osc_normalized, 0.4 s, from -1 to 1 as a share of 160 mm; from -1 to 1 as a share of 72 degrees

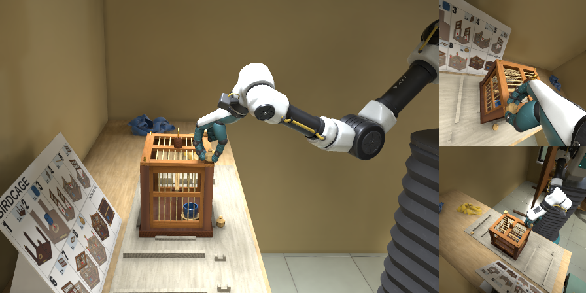R 591 -317 243, 0 1 -100, 54 -84 -1, 16, tips 16 34 123, 24 63 125, 5 65 125, -10 43 56, -22 42 50. Base. Camera 981 560 621, -40 -85 -34, -91 41 5

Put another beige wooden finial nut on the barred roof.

[0.009, -0.001, -0.003, 0.002, -0.002, -0.531, 0.98, 0.000, 0.000, 0.000, 0.000, 0.000, 0.000, 0.000, 0.000, 0.000, 0.000, 0.000, 0.000, 0.000, 0.000, 0.000, 0.000, 0.000, 0.000]
